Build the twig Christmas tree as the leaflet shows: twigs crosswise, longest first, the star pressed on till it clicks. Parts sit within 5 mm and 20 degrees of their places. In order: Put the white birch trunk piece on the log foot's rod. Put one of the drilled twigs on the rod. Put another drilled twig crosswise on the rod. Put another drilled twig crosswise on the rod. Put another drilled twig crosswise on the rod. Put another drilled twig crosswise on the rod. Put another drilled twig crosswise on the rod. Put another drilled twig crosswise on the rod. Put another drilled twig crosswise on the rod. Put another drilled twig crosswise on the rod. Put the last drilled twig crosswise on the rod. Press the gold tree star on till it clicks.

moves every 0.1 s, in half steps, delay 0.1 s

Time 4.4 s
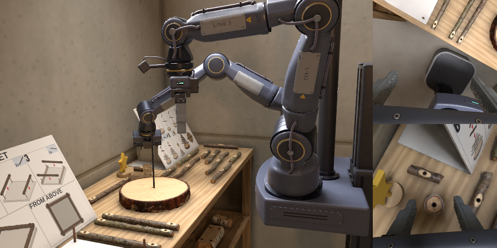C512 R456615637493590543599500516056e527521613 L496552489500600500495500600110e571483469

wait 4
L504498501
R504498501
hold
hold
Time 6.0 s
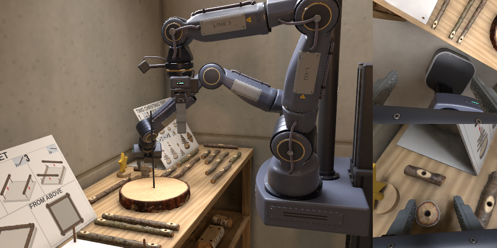C512 R455626638490578562599500516056e521530600 L496552489500600500495500600110e571483469

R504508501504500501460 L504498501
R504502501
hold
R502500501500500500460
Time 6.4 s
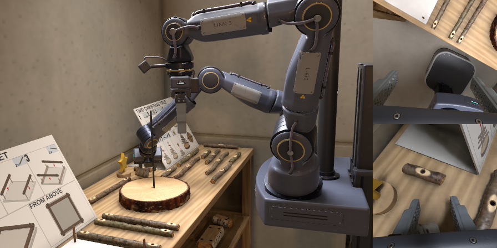C512 R456628638490576564599500516030e521531599 L496551489500600500495500600110e571483469

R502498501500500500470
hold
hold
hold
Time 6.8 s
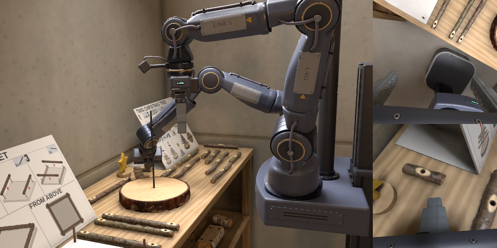C512 R456628638490576564599500516000e521531599 L496551489500600500495500600110e571483469

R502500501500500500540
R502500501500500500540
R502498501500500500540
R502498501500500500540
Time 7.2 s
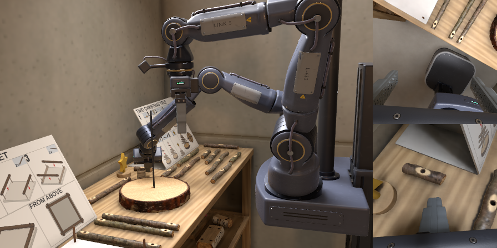C512 R456628638490576564599500516000e521531599 L496551489500600500495500600110e571483469

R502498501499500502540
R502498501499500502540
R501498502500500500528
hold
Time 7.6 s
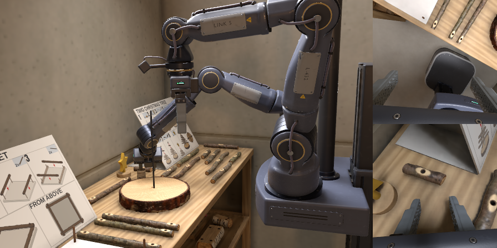C512 R455627638490576564599500516055e521531599 L496551489500600500495500600110e571483469

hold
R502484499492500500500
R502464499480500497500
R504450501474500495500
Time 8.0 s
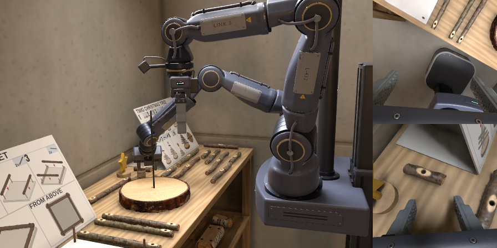C512 R456624638491581558599500516056e522528603 L496551489500600500495500600110e571483469

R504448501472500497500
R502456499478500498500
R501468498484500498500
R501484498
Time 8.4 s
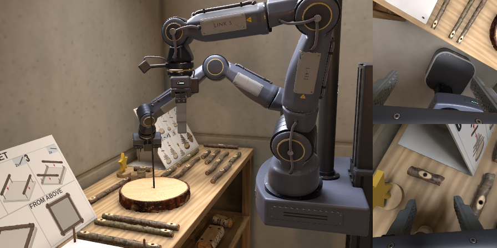C512 R456616638492589546599501516056e526522610 L496551489500600500495500600110e571483469

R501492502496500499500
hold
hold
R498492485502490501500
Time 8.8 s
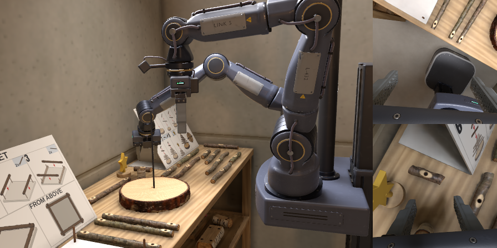C512 R456614638493590543599500516056e527521613 L496551489500600500495500600110e571483469

R493484471502480501500
R492478461500472500500
R490480460500468500500
R490486460500468500500
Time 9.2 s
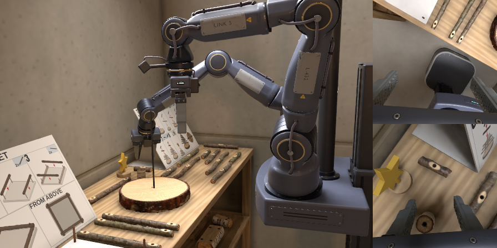C512 R454611631486590542595500532056e529518611 L496551489500600500495500600110e571483469

R491496464500468500500 L502498501
R491504471500468500500
R495514478500470500500
R497518487500474500500
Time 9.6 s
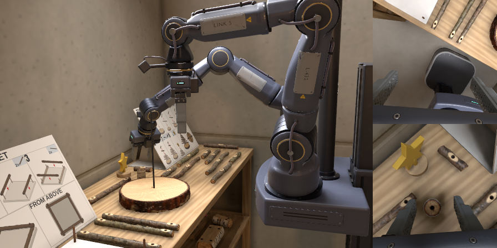C512 R451611624476590537584500554056e530515610 L496551489500600500495500600110e571483469

R500518494498482501500
R501512498498490501500
R502504501
Re498504506
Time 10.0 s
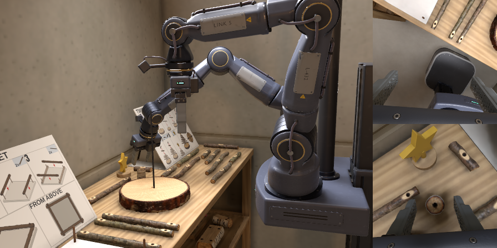C512 R451615623472590534577500563056e530516612 L496551489500600500495500600110e571483469

hold
hold
R500510500507500504500
R499526502514500510500
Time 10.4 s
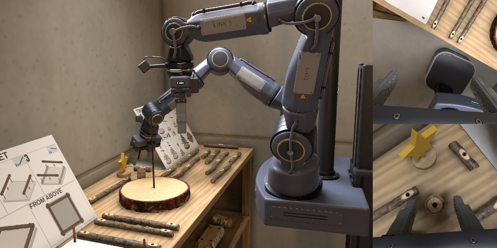C512 R451615623472590534578500563056e530516612 L496551489500600500495500600110e571483469

R499540502517500515500
R499544502519500515500
R499540502519500515500
R501532502515500512460
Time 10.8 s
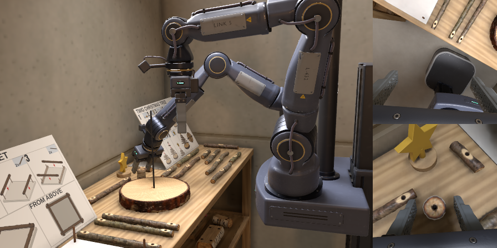C512 R450625623462580547577500563056e526520598 L496551489500600500495500600110e571483469

R502520501508500508460
R502508501503500503460
R501502502500500500460
R501500502500500500463
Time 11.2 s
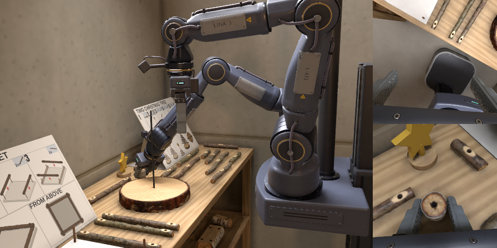C512 R450628623459576550577500563033e525523592 L496551489500600500495500600110e571483469

hold
hold
hold
hold
R506468500
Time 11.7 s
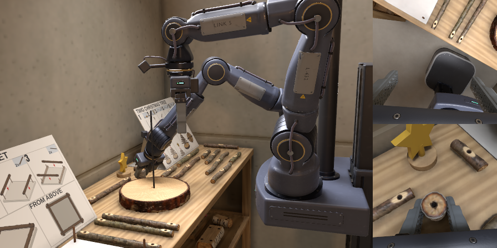C512 R450628623459576550578500563033e524523592 L496551489500600500495500600110e571483469

R510436501e525454521
R522414502500498500500e541436525
R538406504500496500500e554426523
R550408499500494500500
